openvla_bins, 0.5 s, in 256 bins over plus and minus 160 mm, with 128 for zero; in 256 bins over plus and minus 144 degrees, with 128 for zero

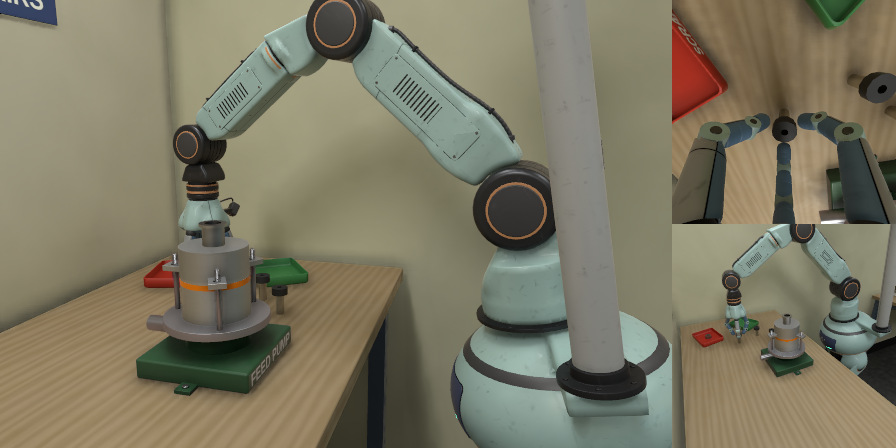R -251 98 1015, 0 98 20, 55 17 -82, 37, tips 0 -27 146, 23 13 147, -23 13 146. Base. Camera 356, 0 -98 -20

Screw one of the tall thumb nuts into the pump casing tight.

128 132 129 128 128 128 55 128 131 128 123 125 128 131 126 128 128 128 128
